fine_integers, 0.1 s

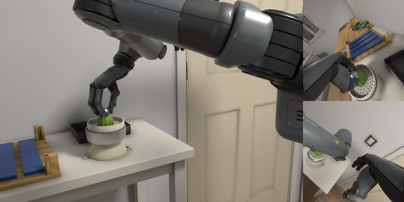R 430 86 313, -1 0 -100, 100 0 -1, 75, tips 16 1 124, 28 92 125, 6 92 124, -13 40 66. L 559 304 136, 0 0 -100, 5 -100 0, 18, tips 17 -33 122, 25 -67 124, 6 -68 123, -14 -65 121. Base. Camera -194 646 344, 81 -54 -22, -56 -82 -4
43000,8590,31337,-22152,-22223,89,7470,1646,101,12354,2774,9239,12468,560,9203,12413,-1311,4022,6646,55897,30404,13557,31387,716,-17,1835,1742,-3268,12165,2540,-6742,12369,560,-6764,12334,-1416,-6471,12126,0,0,0

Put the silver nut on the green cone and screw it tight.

42941,8673,31309,-22165,-22231,95,7466,1659,178,12353,2800,9255,12467,560,9176,12415,-1328,4020,6657,55622,30644,13589,30463,-7144,83,380,2188,-6551,10571,2342,-4565,11621,560,-5625,11993,-1419,-6409,12128,0,0,0
